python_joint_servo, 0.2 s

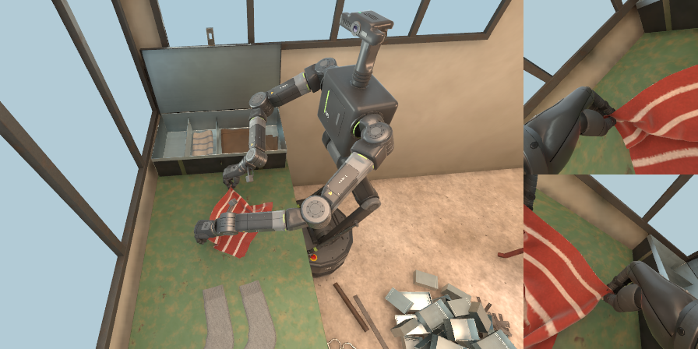R joints 62 11 -90 85 20 -84 99, 517 7 890, 10 2 -99, 95 -31 9, 0, tips 15 42 124, 22 51 126, 6 48 126, -13 47 122, -28 49 109. L joints 64 31 -74 50 88 -36 -19, 654 224 888, 5 -9 -99, -88 47 -9, 0, tips 14 -47 123, 22 -53 126, 2 -46 126, -12 -47 122, -27 -49 110. Torso joints 393. Base. Camera 569 808 1933, -15 -62 -77, -97 24 0
right.servo_j([1.084, 0.192, -1.563, 1.476, 0.358, -1.472, 1.731])
right.gripper.move(0.000)
right.move_thumb(0.015, 0.042, 0.124)
right.move_index(0.022, 0.051, 0.126)
right.move_middle(0.006, 0.048, 0.126)
right.move_ring(-0.013, 0.047, 0.122)
right.move_little(-0.028, 0.049, 0.109)
left.servo_j([1.110, 0.541, -1.299, 0.869, 1.535, -0.635, -0.333])
left.gripper.move(0.000)
left.move_thumb(0.014, -0.047, 0.123)
left.move_index(0.022, -0.053, 0.126)
left.move_middle(0.002, -0.046, 0.126)
left.move_ring(-0.012, -0.047, 0.122)
left.move_little(-0.027, -0.049, 0.110)
torso.move(0.393)
base.move(0.000, 0.000, 0.000)

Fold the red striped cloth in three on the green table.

right.servo_j([1.084, 0.191, -1.562, 1.476, 0.358, -1.473, 1.731])
right.move_thumb(0.021, 0.080, 0.102)
right.move_index(0.019, 0.028, 0.115)
right.move_middle(0.005, 0.036, 0.119)
right.move_ring(-0.013, 0.048, 0.122)
left.move_thumb(0.021, -0.080, 0.102)
left.move_index(0.019, -0.028, 0.115)
left.move_middle(0.006, -0.036, 0.119)
